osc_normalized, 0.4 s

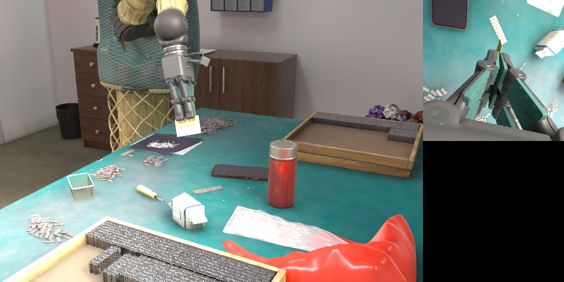R 836 -636 182, 34 -12 -93, 36 -90 25, 0. Camera 1656 -1423 495, -64 69 -32, 73 68 0

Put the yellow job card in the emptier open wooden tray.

[0.255, 0.512, 0.002, -0.117, -0.041, 0.429, 1.00]
